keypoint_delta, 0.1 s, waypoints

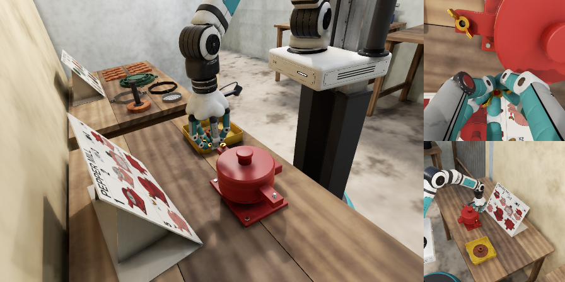R -37 349 536, 0 100 0, -33 0 -94, 14, tips 0 -9 146, 11 -3 147, 11 14 146, -11 15 146, -11 -3 146. Camera 517, -5 54 84, 99 10 0

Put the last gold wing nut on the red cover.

R553480454497500487508501512t500512493i482503489m487488489r514487489l516503490
